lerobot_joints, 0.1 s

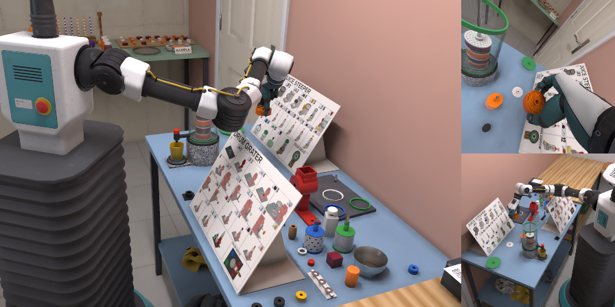R joints 19 72 89 88 -73 -26, 467 -534 233, 0 0 -100, 91 42 0, 50, tips 16 14 124, 24 79 125, 7 79 126, -10 43 56, -22 41 51. Torso joints 331. Base. Camera -1059 -759 822, 87 19 -45, 24 -97 4
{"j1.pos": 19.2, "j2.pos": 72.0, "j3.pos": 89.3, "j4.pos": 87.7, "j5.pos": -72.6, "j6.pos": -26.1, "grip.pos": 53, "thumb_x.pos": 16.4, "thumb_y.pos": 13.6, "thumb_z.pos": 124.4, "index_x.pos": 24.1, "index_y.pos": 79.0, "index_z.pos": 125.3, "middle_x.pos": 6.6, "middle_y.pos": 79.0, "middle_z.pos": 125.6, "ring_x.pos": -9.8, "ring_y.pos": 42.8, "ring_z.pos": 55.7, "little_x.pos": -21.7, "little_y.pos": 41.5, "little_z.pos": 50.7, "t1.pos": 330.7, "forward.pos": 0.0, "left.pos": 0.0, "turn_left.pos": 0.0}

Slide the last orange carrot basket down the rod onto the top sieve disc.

{"j1.pos": 23.6, "j2.pos": 71.0, "j3.pos": 89.4, "j4.pos": 87.4, "j5.pos": -77.4, "j6.pos": -26.6, "grip.pos": 37, "thumb_x.pos": 17.3, "thumb_y.pos": 28.7, "thumb_z.pos": 122.4, "index_x.pos": 23.5, "index_y.pos": 70.9, "index_z.pos": 124.6, "middle_x.pos": 6.3, "middle_y.pos": 71.0, "middle_z.pos": 123.5, "ring_x.pos": -9.9, "ring_y.pos": 43.1, "ring_z.pos": 55.5, "little_x.pos": -20.9, "little_y.pos": 40.7, "little_z.pos": 51.2, "t1.pos": 330.7, "forward.pos": 0.0, "left.pos": 0.0, "turn_left.pos": 0.0}
